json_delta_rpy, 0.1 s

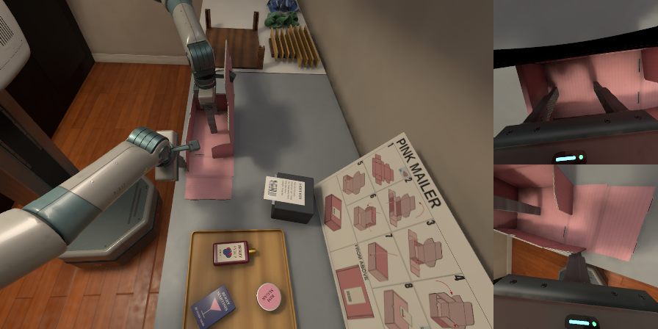R 548 -160 29, 10 45 -89, 1 -89 -45, 0. L 644 51 16, 10 0 -99, -2 -100 0, 88. Base. Camera 685 -613 660, 9 58 -81, 100 -6 6

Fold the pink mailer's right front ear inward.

{"right": {"position": {"x": 11.2, "y": 7.2, "z": 0.1}, "rotation": {"roll": 0.2, "pitch": 1.7, "yaw": 0.0}}}
